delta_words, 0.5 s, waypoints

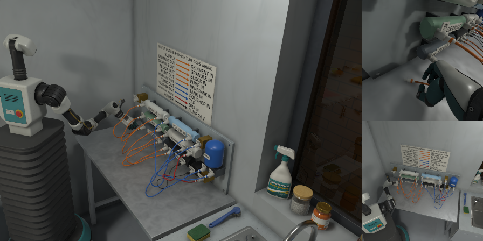R -303 1105 2115, 20 91 37, 88 0 -47, 5, tips 18 33 106, 18 62 108, 6 44 74, -10 40 66, -21 39 60. Base. Camera 1970, 2 44 90, 100 -5 0

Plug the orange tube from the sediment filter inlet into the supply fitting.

R right 22 down 42 away 15 ccw 5 open 1t500500500i500500500m500500500r500500500l500500500 B500500500
